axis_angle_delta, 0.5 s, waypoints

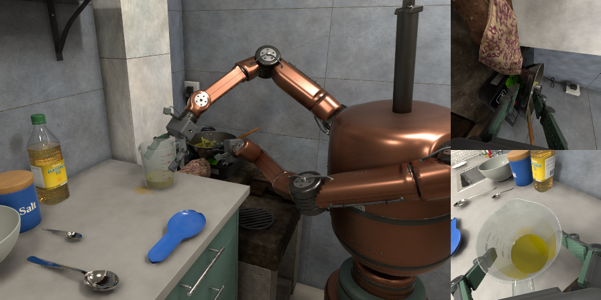R 729 -348 983, 66 28 -70, 39 -92 0, 138. L 418 -608 894, 11 -93 -34, -5 -35 94, 36. Camera 886 718 1428, -33 -88 -35, -93 36 0

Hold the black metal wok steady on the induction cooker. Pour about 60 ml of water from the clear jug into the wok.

right position: 0.1 0.0 0.0; gripper: 10.4
left position: -0.1 0.0 0.0; rotation: -0.68 -0.23 -0.70 0.1; gripper: 0.9
